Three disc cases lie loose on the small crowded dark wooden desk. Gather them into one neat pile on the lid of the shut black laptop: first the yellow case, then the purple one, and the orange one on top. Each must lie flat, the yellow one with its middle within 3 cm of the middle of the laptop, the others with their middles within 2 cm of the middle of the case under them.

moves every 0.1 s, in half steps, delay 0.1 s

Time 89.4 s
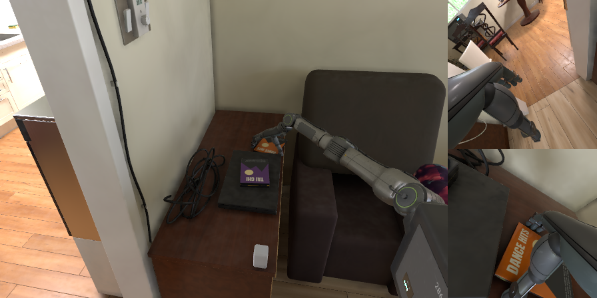C534 R552743605495600499413496549114t518469637i525640639m505639640r486640636l466639610e619688522 L458728322500600500598500480114t518513647i525376648m505375649r485375645l467377622e532734282

Rt500509504i500494503m500493503r500495503l500490507
Ri500494503m500491504r500496503l500495503
Rt500507503m500493503r500498501l500496503
Rt500510505l500498502
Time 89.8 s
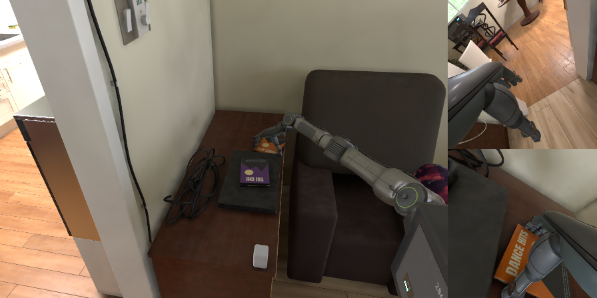C534 R552742605495600499413496549114t518474641i525630645m505634645r486630642l467628619e619688522 L459728322500600500598500480114t518513647i525376648m505375649r485375645l467377622e532734282

Rt500516504i500491502m500492501r499495502l500494504
Rt500531506i500483504m500488501r499495502
Rt500536506i500481504m500487501
Rt500531505m500491501r500494501
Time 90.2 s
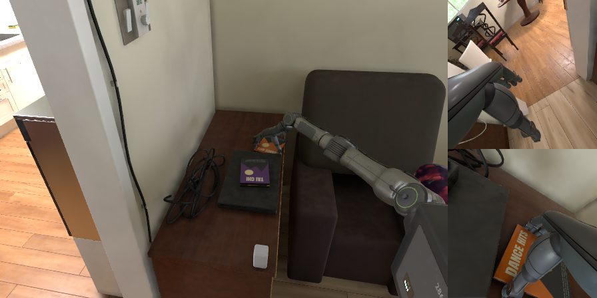C534 R553741605495600499413496549114t519479643i525628646m505629646r485628644l467623622e619687522 L459728322500600500598500480114t518513647i525376648m505375649r485375645l467377622e532734282

R501506497t499533505i500478505m500491502r501493502
R501502497t499534505
Ri499477505m500490502
Rt499532504r500492502
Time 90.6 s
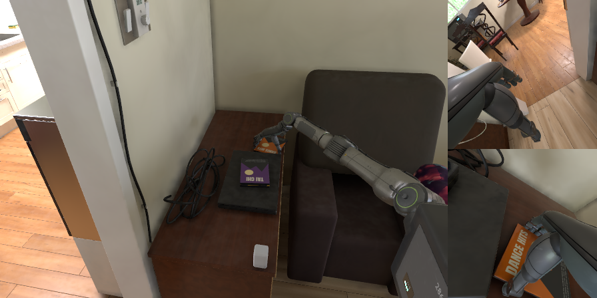C534 R553741605496600499413497549114t519481643i525628646m505628647r485628644l467622623e619687522 L458728322500600500598500480114t518513647i525376648m505375649r485375645l467377622e532734282

hold
Rt498530504i500478505m500491501
R501502497t498528504r501492502
R501498497t498526504i500478505
R504486499t497525504i500479505
R510468500m500492502
R517438503t497524503
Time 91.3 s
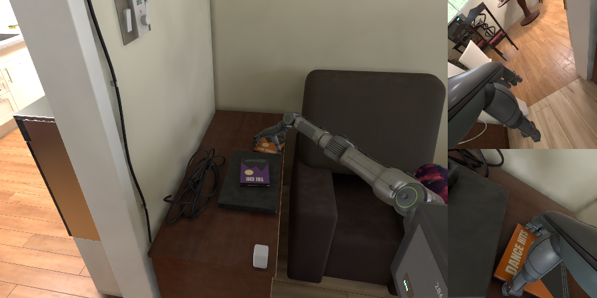C534 R552741605496600499413497549114t519481644i525629646m505629646r485628644l467622623e619687522 L458728322500600500598500480114t518513647i525376648m505375649r485375645l467377622e532734282

R521410502t496523503i500479505
R522388492501498502500t496521503
R518380480500496500500t496519502i500480505
R506390457500492500500t495518502
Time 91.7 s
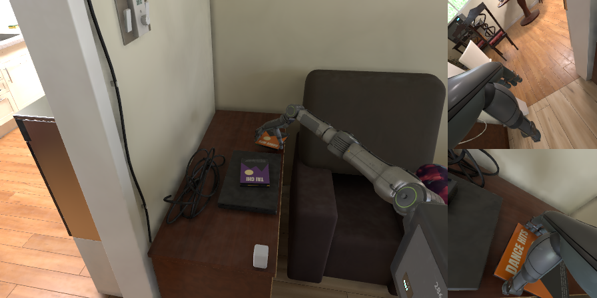C534 R555728606495600499413496549114t520482644i525630645m505630647r485629643l467622623e624682524 L458728322500600500598500480114t518513647i525376648m505375649r485375645l467377622e532734282

R495406433500488500500t495517502i500479505
R478436408500484500500t495516502
R467462389498482501500
R457482379498482501500m501491501r501491502
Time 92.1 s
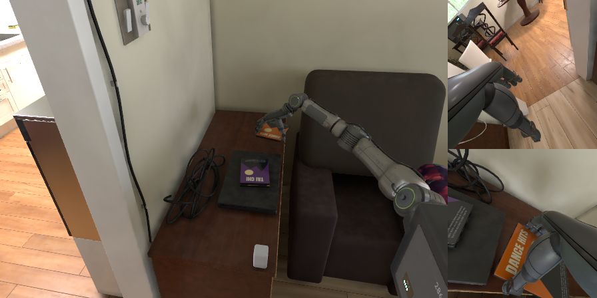C534 R554711597495600500410496543114t519482644i525630645m505629647r485629643l467622623e636676526 L458728322500600500598500480114t518513647i525376648m505375649r485375645l467377622e532734282

R455492375498482501500t495518502
R455496375498482501500
R455498375498482501500t495519503i500478506
R456498377498482501500t495520503i500477506
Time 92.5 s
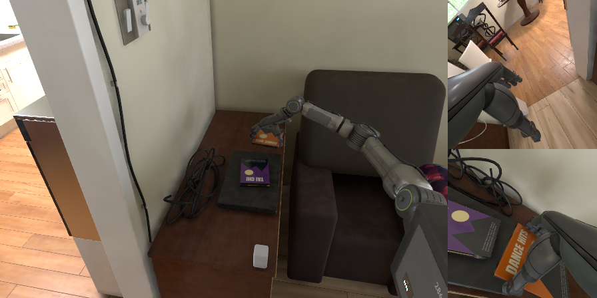C534 R546710576495600499406496533114t519482644i525629645m505629647r485629643l467622623e644676526 L458728322500600500598500480114t518513647i525376648m505375649r485375645l467377622e532734282

R455498375498482501500i500476506m500490502
R455498375498480501500m500491501
R455498375498480501500t496519503i499477505
R456506377498482501500
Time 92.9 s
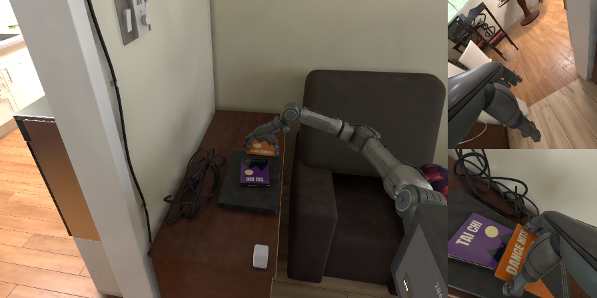C534 R538710554496600498403496522114t518481644i525629646m505629647r486629643l467622623e644678526 L458728322500600500598500480114t518513647i525376648m505375649r485375645l467377622e532734282

R458516383498482501500t496518502i499478505m500492501
R465536400498486501500
R474550423498488501500
R485554454
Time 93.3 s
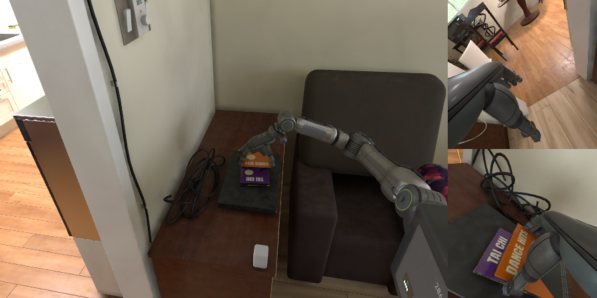C534 R530713534495600497401496512114t518481644i525629646m505629646r485629643l467622623e638687525 L458728322500600500598500480114t518513647i525376648m505375649r485375645l467377622e532734282

R495546479t496519503i500477506m500491502r501491502
R500528493
Rt496520503i500476505
R503500498
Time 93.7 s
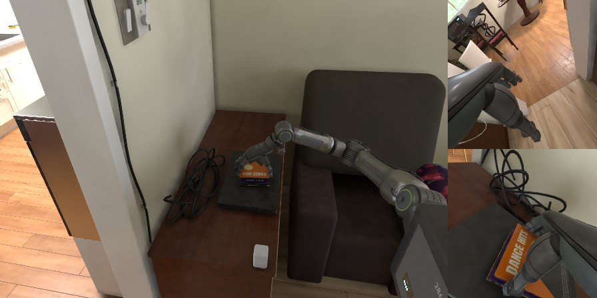C534 R528722529495600497400496509114t518481643i525629646m505629647r486629643l467622623e637695523 L458728322500600500598500480114t518513647i525376648m505375649r485375645l467377622e532734282

Rt496518503i499477505
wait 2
R502496499
R502498499502500499500
R503500498t496517503m500492501
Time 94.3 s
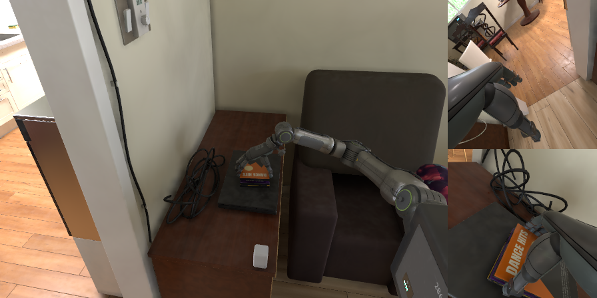C534 R528722529495600496401496509114t518481643i525628646m505628647r486628643l467622623e637695523 L458728322500600500598500480114t518513647i525376648m505375649r485375645l467377622e532734282

R504502499
R504504499
R504506499
R503508498
